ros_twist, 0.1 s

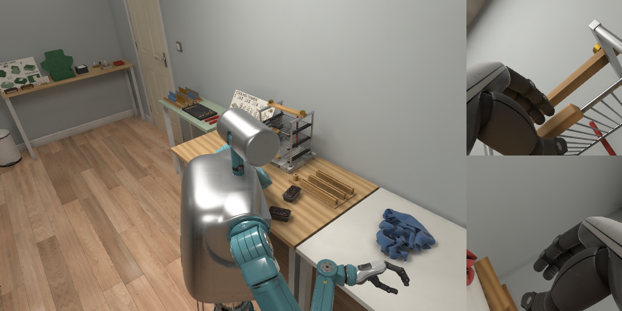R 520 -248 949, 72 -45 -53, 63 11 77, 28, tips 15 25 125, 21 69 126, 5 68 125. L 356 762 1015, 81 56 -18, -12 -14 -98, 29, tips 15 -25 124, 21 -68 125, 4 -68 125. Base. Camera -8 -844 1871, 7 85 -52, 99 -12 -8

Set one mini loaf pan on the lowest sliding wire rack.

right_twist: {linear: {x: 0.000, y: 0.000, z: 0.000}, angular: {x: 0.00, y: 0.00, z: 0.00}}
right_gripper: {position: 0.028}
right_thumb: {thumb_x: 0.000, thumb_y: 0.000, thumb_z: 0.000}
right_index: {index_x: 0.000, index_y: 0.000, index_z: 0.000}
right_middle: {middle_x: 0.000, middle_y: 0.000, middle_z: 0.000}
left_twist: {linear: {x: -0.025, y: -0.013, z: 0.000}, angular: {x: 0.00, y: 0.00, z: 0.00}}
left_gripper: {position: 0.028}
left_thumb: {thumb_x: 0.000, thumb_y: 0.000, thumb_z: 0.000}
left_index: {index_x: 0.000, index_y: 0.000, index_z: 0.000}
left_middle: {middle_x: 0.000, middle_y: 0.000, middle_z: 0.000}
cmd_vel: {linear: {x: 0.000, y: 0.000}, angular: {z: 0.00}}
